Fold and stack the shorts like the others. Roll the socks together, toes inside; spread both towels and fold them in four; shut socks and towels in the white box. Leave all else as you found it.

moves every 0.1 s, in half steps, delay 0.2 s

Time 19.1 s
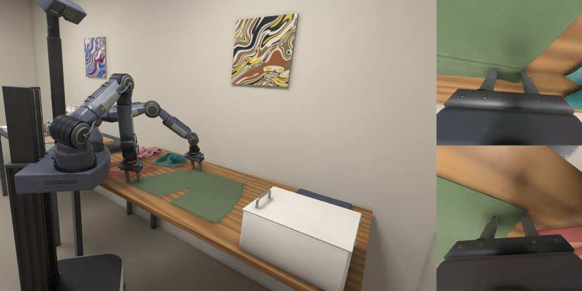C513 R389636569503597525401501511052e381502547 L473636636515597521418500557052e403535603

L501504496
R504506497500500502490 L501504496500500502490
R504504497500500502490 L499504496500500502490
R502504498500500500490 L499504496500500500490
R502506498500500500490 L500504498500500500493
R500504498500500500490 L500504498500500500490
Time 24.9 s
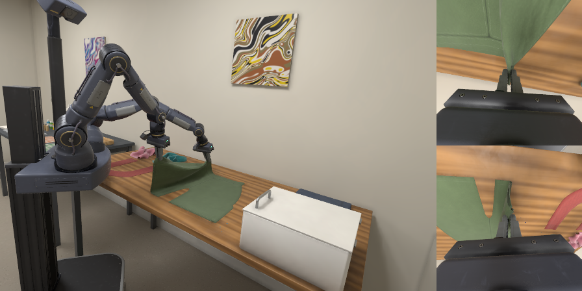C513 R435590539503598521412493546006e402480476 L494613622533590528418512556006e404527590

R553476460498512502500 L518488485503500492500
R546482467498510500500 L514488488501500494500
R537486473498508500500 L511490490501500496500
R520492483498506502500 L505494495
R507496493 L502496498500500498500
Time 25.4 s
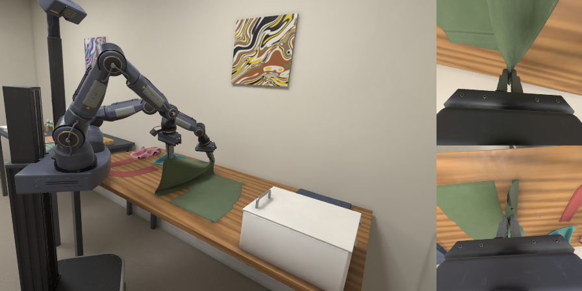C513 R449584529503598520417492556006e402481471 L499610618539587529419517557006e405528587

hold
hold
hold
hold
L496500503
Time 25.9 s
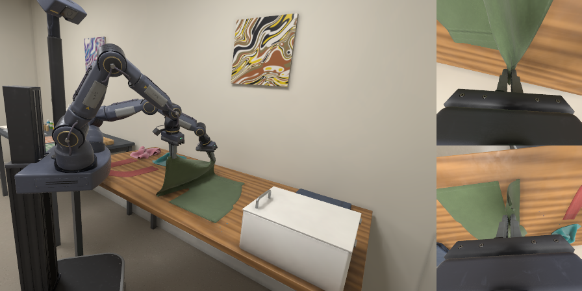C513 R451584528503598519419491557006e403482471 L499610617539587529419517557006e405528586

R496498503 L497500505
hold
hold
hold
hold
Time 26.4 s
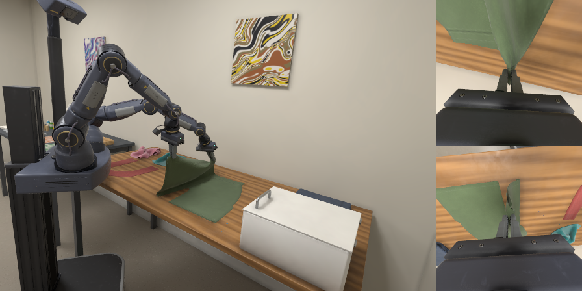C513 R451584528503598519418491557006e403482472 L499610618539587529419517557006e405528587

hold
hold
hold
hold
R496498501 L496498501 B500499500
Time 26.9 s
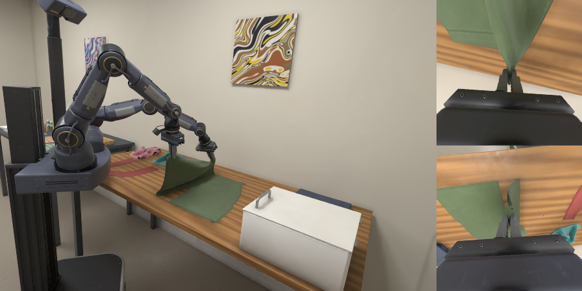C513 R451584528503598519418491557006e403482472 L499610618539587529419517557006e405528587

R494498501 L494498503 B501498500
R492498503 L492496503 B502498500
R492498503 L493498505 B502498500
R491498505 L491498505 B503497500
R487496506 L489498508 B503496500
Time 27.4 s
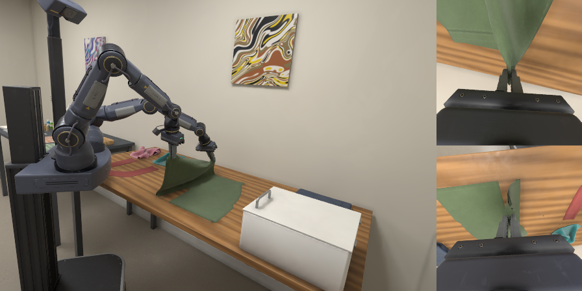C513 R451584528503598519418491557006e403481471 L499610618539587529419517557006e405527586

R487498506 L489498506 B504495500
R487498506 L485500508 B504494500
R485498508 L485496508 B505493500
R483498510 L483498510 B505493500
R481498511 L481498511 B505493500
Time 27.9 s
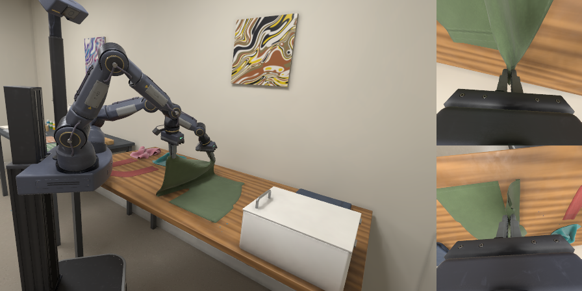C513 R451584528503598519419491557005e405481470 L499610618539587529419518557006e407524585

R479498511 L482498513 B506492500
R477498511 L480498513 B507491500
R480500513 L480500513 B507491500
R480498513 L478498515 B507491500
R476498513 L476498515 B507490501
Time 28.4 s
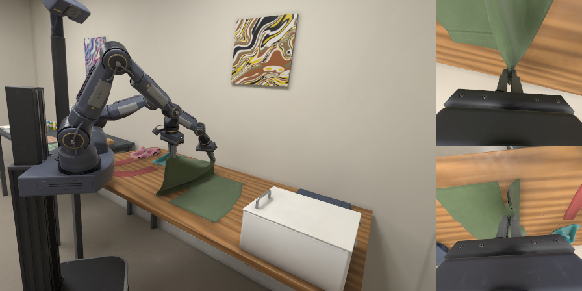C513 R450584528503598519418491557005e408480468 L499610618539587529419518557006e410520584

R474498516 L476498515 B508489501
R472498516 L474498516 B509488500
R476498515 L474498516 B509488500
R474498516 L472498518 B509488500
R470498516 L472498518 B509488500
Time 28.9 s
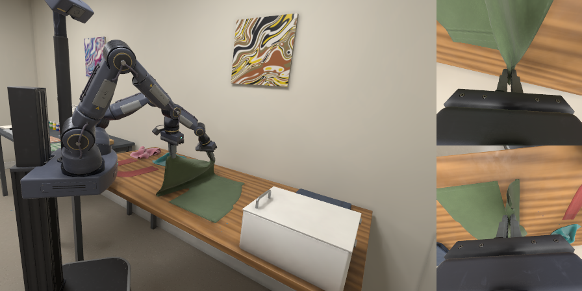C513 R450584528503598519418491557005e413479466 L499610618539587529419517557006e413515582

R470498516 L472498518 B509488500
R468498519 L471498520 B510487500
R470498518 L470498518 B510486500
R468498519 L468498519 B511486500
R468498519 L468498519 B511486501
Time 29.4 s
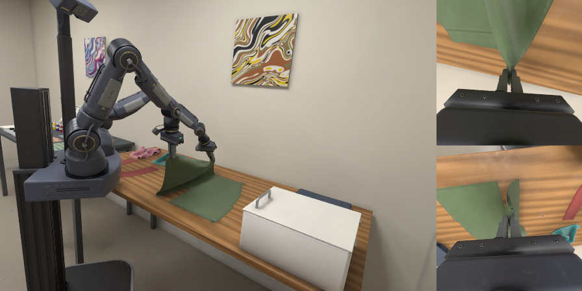C513 R450584529503598519418491557005e418477464 L499610618540587529419518557006e417511580

R468498519 L469498521 B511486500
R469498521 L469498523 B510486500
R468498519 L468498519 B510486500
R466498519 L467498521 B511485501
R466500519 L469498521 B511485500
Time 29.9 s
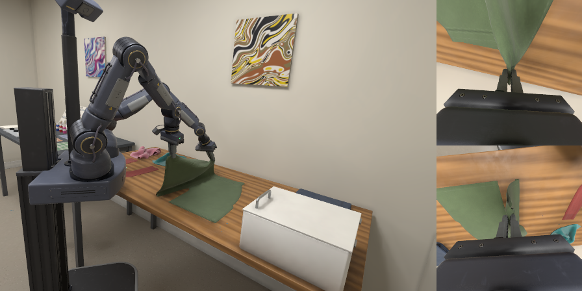C513 R450583529503598519418491557005e424476462 L498610618539587529419518556006e421506578

R468500519 L471500520 B511485500
R466498519 L468498519 B511486500
R467498521 L467498521 B511486501
R467498521 L469498521 B511486500
R468498519 L469498521 B511485500
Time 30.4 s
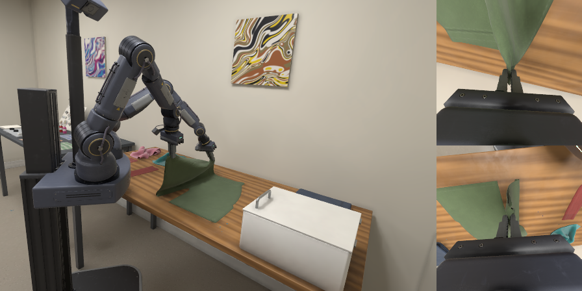C513 R450584529503598519418491557005e430476461 L498610619539587529419518556006e425503577

R468498517 L468498517 B511485500
R470500516 L470498518 B510486500
R468498519 L468498519 B510487500
R470498518 L470498518 B510487500
R470498518 L470498518 B510487501
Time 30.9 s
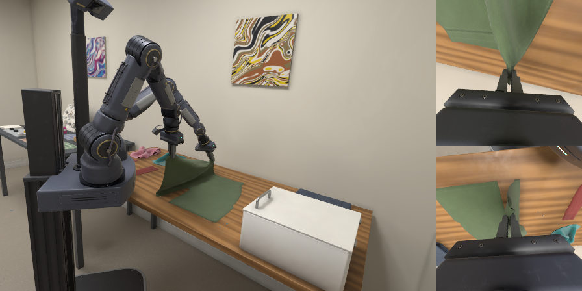C513 R449584529503598519418491557005e436475460 L498610619539587529419518556006e429500576

R472498516 L472498518 B510487501
R472498516 L474498516 B510487500
R472498516 L474498516 B509488500
R474498514 L474498514 B508488500
R474498514500500498500 L474496516 B508488500
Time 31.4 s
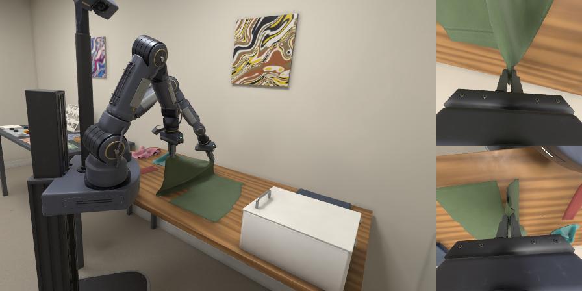C513 R450584529503598519418491557005e441475459 L498610619539587529419517556006e432498576

R475500512 L476498513 B508489500
R477500511 L478498513 B508490500
R480498513 L480500513 B508491500
R477498511 L480498513 B507491500
R479498509 L481498511 B507491500
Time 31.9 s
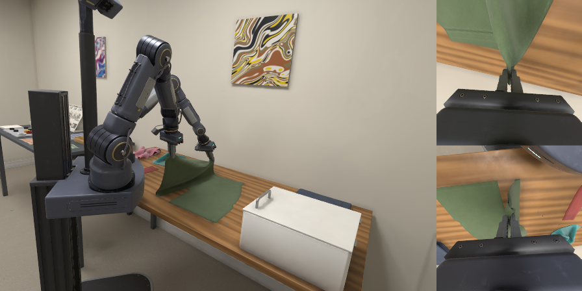C513 R449584529503598519418492557005e444474459 L498610619539587529419518556006e434497576

R481498507 L481498511 B506492500
R483498508 L485498508 B506492500
R485500508 L485498508 B505493500
R487498506 L487498506 B504494501
R487498506 L487498506 B504495501
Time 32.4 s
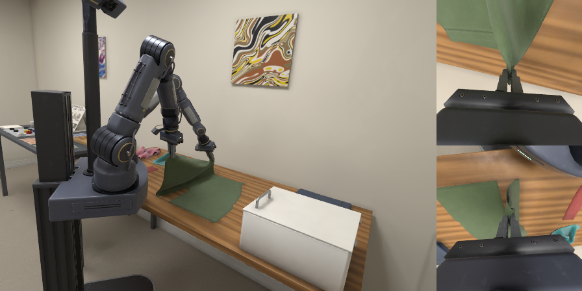C513 R449584529503598519418492557005e447474459 L498610619539587529419518556006e435496576

R487498506 L487498506 B504495500
R490498503 L491498505 B503495500
R492498501 L492498503 B503496500
R492498501 L492496501 B502497500
R492500501 L494496503
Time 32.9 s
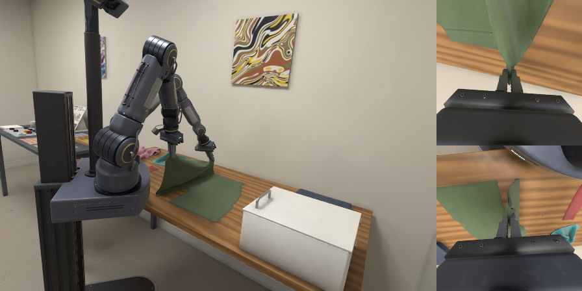C513 R449583529503598519418492557005e448474459 L498610619539587529419518556006e436496576

B501499500
hold
L498498498
hold
L498498498
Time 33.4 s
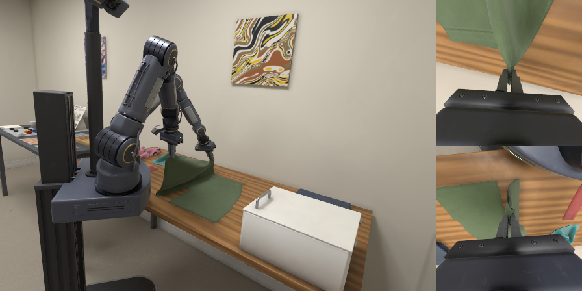C513 R449584529503598519418492557005e449474459 L498610619539587529419518556006e436496576

R498498498
hold
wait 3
R509486489500502502500 L507494493500500502500
R520474481502504502500 L514490486503500504500
R529468476503506504500 L522490481503500504500
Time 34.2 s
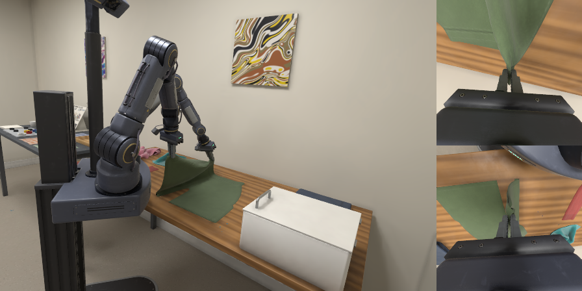C513 R449584529503598519418492557005e449474458 L498610619539587529419517556006e436496576

R532468471503506504500 L524490481503500504500
R536474471503508504495 L524492481505500505500
R536484469503508504500 L527492478505500505500
R542498466501510506500 L529494476505500507500
R546510465501510506500 L531496477505500507500
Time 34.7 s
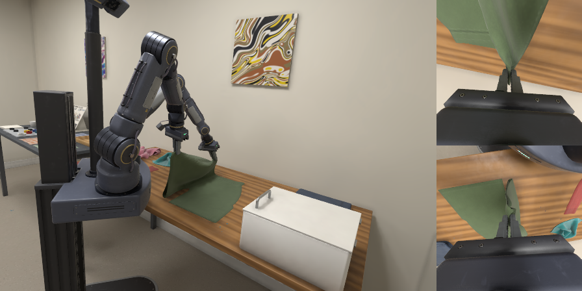C513 R457577523501598521422488561005e451473447 L503608615535588531418513557006e442496567

R548524465503510506500 L533500477505500507500
R549534463503510504500 L535504475503500508500
R549542461503510504500 L535508475503500508500
R549548463503510506500 L535510475505500507500
R549554463505512505500 L537514475505500507500
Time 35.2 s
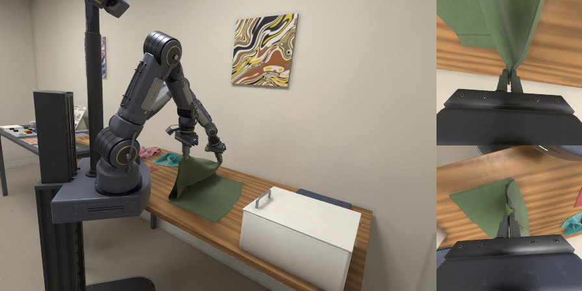C513 R470582515499597523428483567004e456475443 L512609609529589534418505557006e450500559

R547556463505512505500 L537518475505500507500
R546554465503510506500 L535520475505500507500
R544550468503510506500 L535520477505502507500
R542550470503510506500 L533520479505502507500
R542554468503512506500 L531522479505500507500
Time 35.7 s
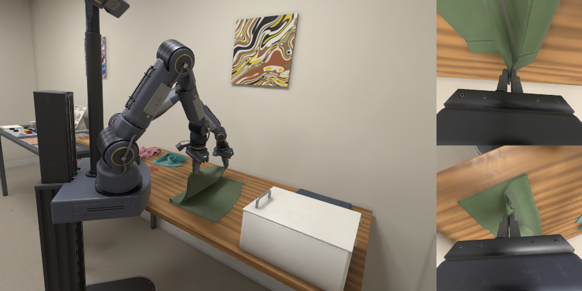C513 R483596505495596526436477573004e468481441 L522614602523590538418497557006e459509551

R540554470503512506500 L528522480505500507500
R539554472505510505500 L528524480505500507500
R533552475505510503500 L526524482505500507500
R531552477503510504500 L524526483503500508500
R529550478503510504500 L522526485503500508500
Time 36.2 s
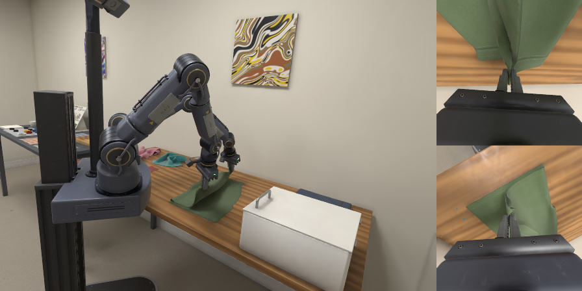C513 R494610498493595530444471578004e480492438 L530620597516589542418488557006e465520546

R528548480503508504500 L520526487503500506500
R524546481503508504500 L516524488503502506500
R520542485501508504500 L515522490503502504500
R518538487501506504500 L513520492503500504500
R514532488501504504500 L509518495503500504500
